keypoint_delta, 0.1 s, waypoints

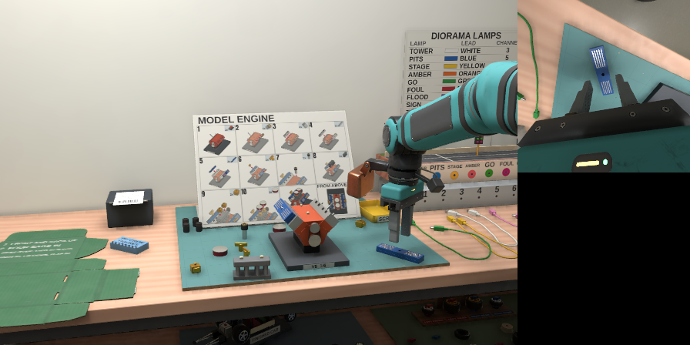R 314 410 1052, 0 100 1, -69 0 -72, 43. Camera 473, 0 24 97, 100 1 0

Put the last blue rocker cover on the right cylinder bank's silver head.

R503514500502500503496500496
